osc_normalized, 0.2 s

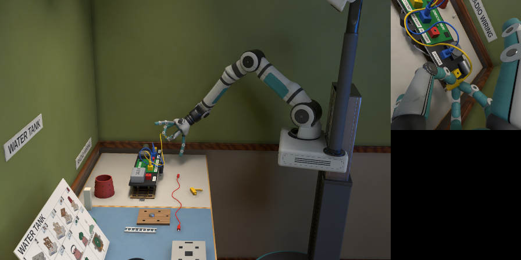R 761 -89 140, 69 44 -58, 50 -87 -7, 10, tips 0 -13 131, 110 -36 130, 7 11 131, -8 11 131, -110 -36 130. Base. Camera 165 1856 902, 21 -92 -33, -97 -23 3

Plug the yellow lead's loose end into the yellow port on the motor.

[0.180, -0.016, -0.038, 0.066, -0.044, -0.108, 1.00, 0.000, 0.000, 0.000, 0.000, 0.000, 0.000, 0.000, 0.000, 0.000, 0.000, 0.000, 0.000, 0.000, 0.000, 0.000, 0.000, 0.000, 0.000]
